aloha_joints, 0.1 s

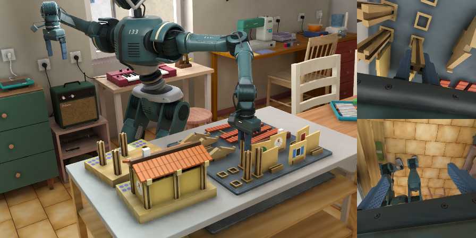R joints 129 57 -103 120 -62 97 -118, 350 -225 355, 0 0 -100, 0 -100 0, 110. L joints 73 106 -99 75 -78 67 -48, 203 704 96, 0 0 -100, -23 -97 0, 19. Torso joints 408. Base. Camera 1275 1344 718, -69 -62 -38, -65 76 -4
[1.276, 1.849, -1.735, 1.303, -1.361, 1.167, -0.832, 0.18, 2.255, 0.996, -1.798, 2.091, -1.079, 1.697, -2.058, 1.00, 0.408, 0.000, 0.000, 0.000]

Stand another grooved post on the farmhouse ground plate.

[1.274, 1.872, -1.674, 1.327, -1.383, 1.222, -0.819, 0.00, 2.255, 0.997, -1.798, 2.091, -1.079, 1.697, -2.058, 1.00, 0.408, 0.000, 0.000, 0.000]
